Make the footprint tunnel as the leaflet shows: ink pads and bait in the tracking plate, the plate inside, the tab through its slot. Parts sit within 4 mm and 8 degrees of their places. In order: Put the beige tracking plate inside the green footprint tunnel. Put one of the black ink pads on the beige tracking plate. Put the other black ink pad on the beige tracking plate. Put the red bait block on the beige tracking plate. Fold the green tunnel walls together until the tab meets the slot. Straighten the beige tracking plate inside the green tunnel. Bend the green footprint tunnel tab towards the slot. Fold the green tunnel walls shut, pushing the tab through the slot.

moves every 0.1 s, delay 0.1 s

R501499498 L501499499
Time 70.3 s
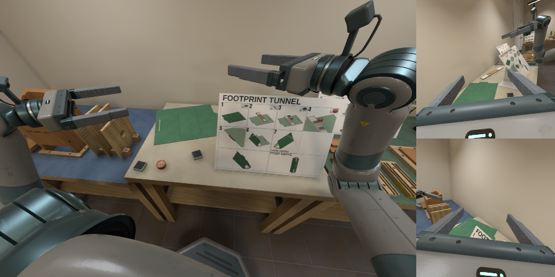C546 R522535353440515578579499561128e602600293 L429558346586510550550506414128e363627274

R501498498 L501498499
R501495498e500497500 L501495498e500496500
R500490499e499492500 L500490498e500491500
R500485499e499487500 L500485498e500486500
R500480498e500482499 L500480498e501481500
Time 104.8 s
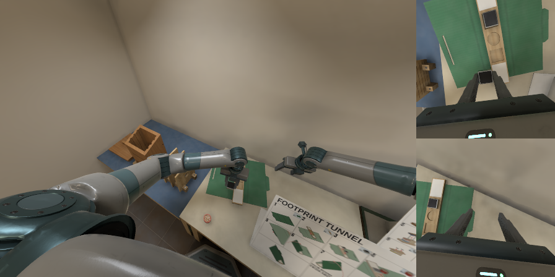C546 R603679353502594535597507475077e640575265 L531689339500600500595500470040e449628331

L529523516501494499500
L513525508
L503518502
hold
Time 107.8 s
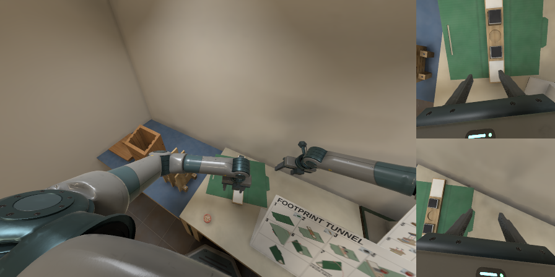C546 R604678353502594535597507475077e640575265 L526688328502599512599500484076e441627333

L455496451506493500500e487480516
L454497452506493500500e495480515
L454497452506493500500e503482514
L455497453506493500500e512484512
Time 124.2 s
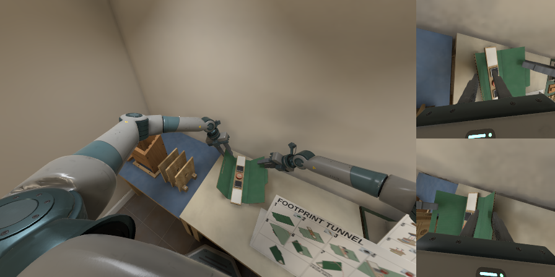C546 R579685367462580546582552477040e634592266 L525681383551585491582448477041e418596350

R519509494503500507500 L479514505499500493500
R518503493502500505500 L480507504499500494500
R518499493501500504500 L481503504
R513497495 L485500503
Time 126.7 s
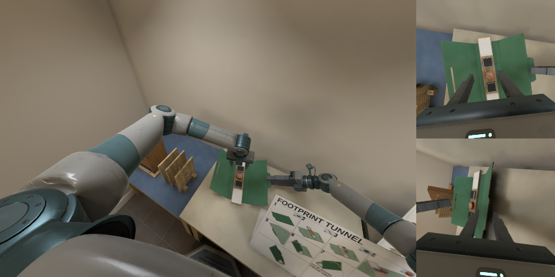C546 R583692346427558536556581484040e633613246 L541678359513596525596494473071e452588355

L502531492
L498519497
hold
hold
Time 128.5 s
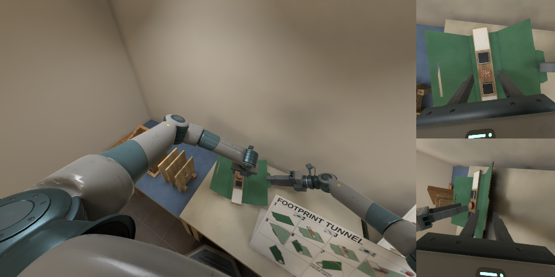C546 R583692346427558536556581484040e633613246 L544692355507596528596500474071e461596350

L500526504
L499522504
L499514503
hold
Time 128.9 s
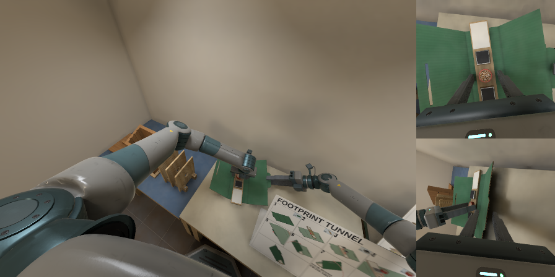C546 R583692346427558536556581484040e633613246 L544702357507596528596500474071e462602347

hold
hold
hold
L499499499500500500460
L499499499500500500460
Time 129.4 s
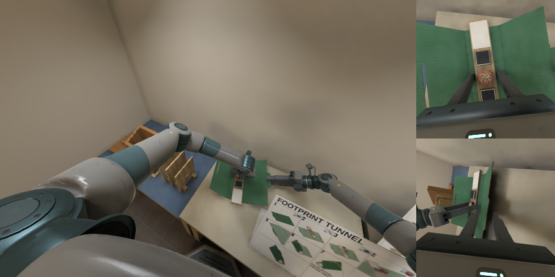C546 R583692346427558536556581484040e633613246 L544703357507596528596500473071e462602347

L499499499500500500460
L499499499500500499490
L499498499500500499490
L500497499500500500490
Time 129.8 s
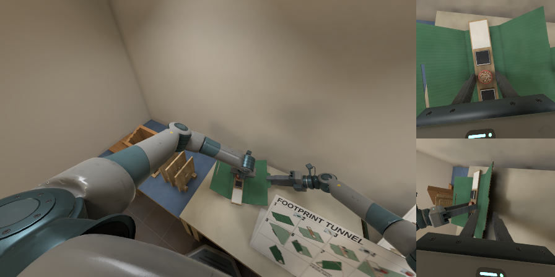C546 R583692346427558536556581484040e633613246 L544703357508596528596500473058e462602347

L501496499
L504496499
L504498498
L504499498
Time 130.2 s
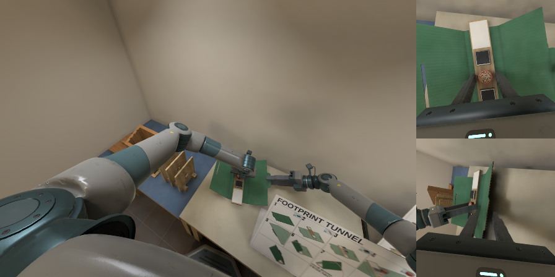C546 R583692346427558536556581484040e633613246 L545702357507596528596500474058e463602347

hold
L500500499501501499500
hold
L498501499
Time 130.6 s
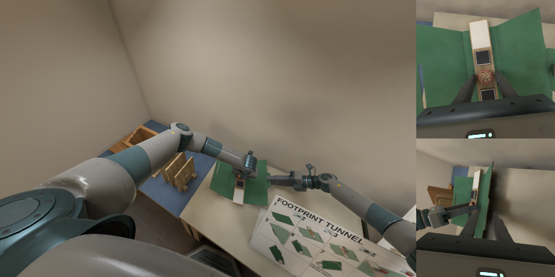C546 R583692346427558536556581484040e633613246 L546702357508596528596500473058e464602346

L499500499500500500500
hold
L499499500
hold
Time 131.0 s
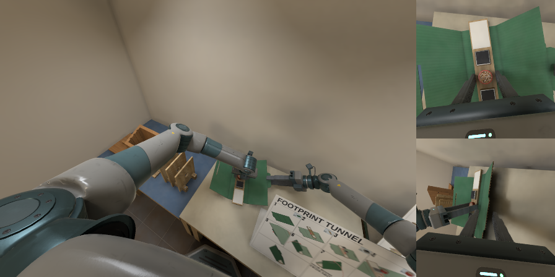C546 R583692346427558536556581484040e633613246 L546703357508596528596500473058e464602346

L499499500500500500513
hold
hold
hold
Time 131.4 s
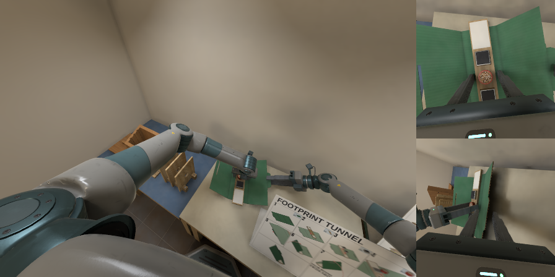C546 R583692346427558536556581484040e633613246 L546703357508596528596500473071e464602346

L498497499
L497484498e498489505
L495469498e494481510
L494453497e489471515
L491446498499500499500e486470516
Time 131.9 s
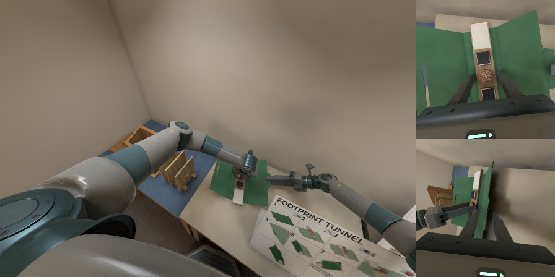C546 R583692346427558536556581484040e633613246 L545699356508596528596500473071e463600348

L483446502496501497500e470468518
L473452508492502495500
L462465516487503492500
L455477522484504489500
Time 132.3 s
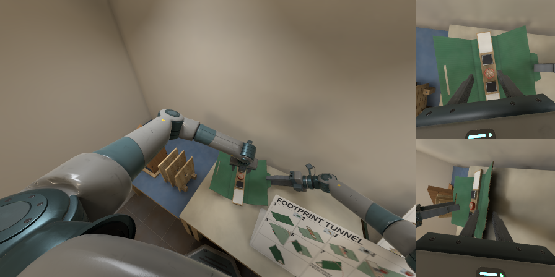C546 R583692346427558536556581484040e633613246 L541681357511596525596496472071e453589354

L452487525482505487500
L452491527481505487500
L452494527481505487500
L454497526481505487500
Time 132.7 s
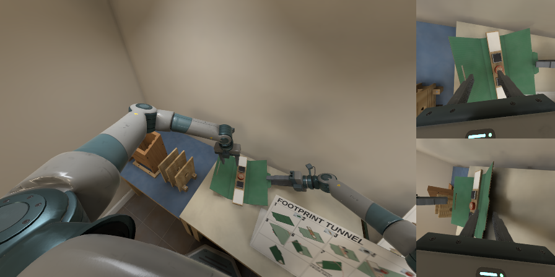C546 R584692346427558536556581484040e633613246 L524675366526597501592476469071e423585355

L456504524482505487500
L460511523482505487500
L464520520482505486500
L468526519483505486500
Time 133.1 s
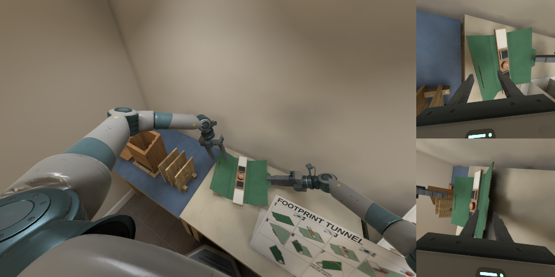C546 R584692346427558536557581484040e633613246 L510677375539590479585456472071e412590350

L472527516484504488500
L478523512487503490500
L486514507492502494500
L493507502
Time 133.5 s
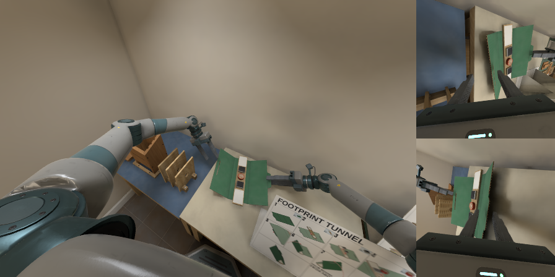C546 R584692345427558536557581484040e634613246 L501685381549579462578441477071e415599348

hold
hold
L499499499
hold
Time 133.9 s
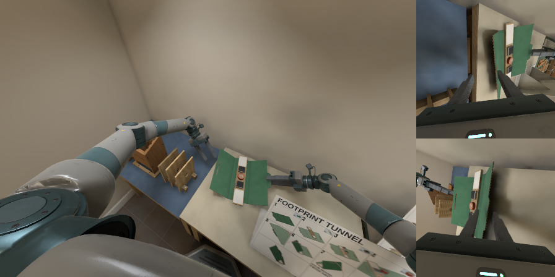C546 R584692345427558536557581484040e633613246 L499687381550576459576438479071e417601347

R499499499500500500461 L499499499500500500460
hold
hold
L500499499
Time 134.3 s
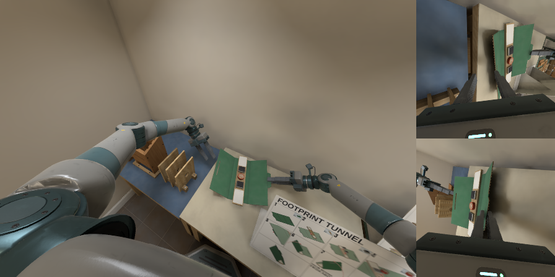C546 R583692345427558536556581484003e633613246 L499687381550576459576439478038e417601347

R500499499
hold
R500500499499500496500
R500501499497500490500
